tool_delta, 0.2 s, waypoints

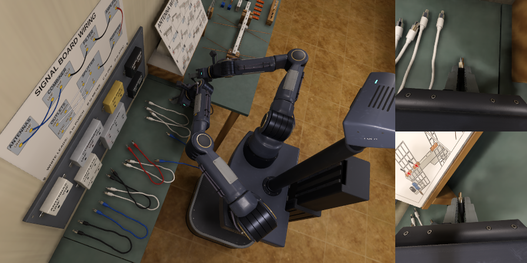R 142 1123 817, -66 71 25, 72 50 48, 13. L 54 1169 689, -55 82 16, 28 0 96, 12. Base. Camera 1985, 14 91 40, 99 -15 0

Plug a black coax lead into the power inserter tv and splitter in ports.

R504497495500500500488 L509500488500500500488 B500500500
